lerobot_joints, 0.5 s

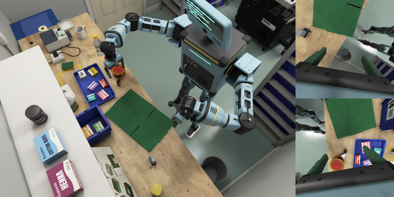R joints 111 57 -93 83 106 -94 -65, 496 -365 246, 0 19 -98, 100 4 1, 110. L joints 100 39 -77 103 97 -99 -18, 442 166 240, 1 -10 -100, -99 -14 0, 110. Torso joints 514. Base. Camera 911 415 1398, -32 -37 -87, -73 69 -2
{"right_j1.pos": 111.1, "right_j2.pos": 56.7, "right_j3.pos": -92.7, "right_j4.pos": 82.8, "right_j5.pos": 105.9, "right_j6.pos": -93.7, "right_j7.pos": -64.6, "right_grip.pos": 100, "left_j1.pos": 100.1, "left_j2.pos": 39.4, "left_j3.pos": -76.5, "left_j4.pos": 102.7, "left_j5.pos": 96.7, "left_j6.pos": -98.6, "left_j7.pos": -17.7, "left_grip.pos": 100, "t1.pos": 514.0, "forward.pos": 0.0, "left.pos": 0.0, "turn_left.pos": 0.0}

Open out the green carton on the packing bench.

{"right_j1.pos": 117.0, "right_j2.pos": 51.8, "right_j3.pos": -102.1, "right_j4.pos": 81.1, "right_j5.pos": 106.5, "right_j6.pos": -91.8, "right_j7.pos": -68.3, "right_grip.pos": 100, "left_j1.pos": 100.3, "left_j2.pos": 39.4, "left_j3.pos": -76.4, "left_j4.pos": 102.7, "left_j5.pos": 96.7, "left_j6.pos": -98.7, "left_j7.pos": -17.6, "left_grip.pos": 100, "t1.pos": 513.1, "forward.pos": 0.0, "left.pos": 0.0, "turn_left.pos": 0.0}
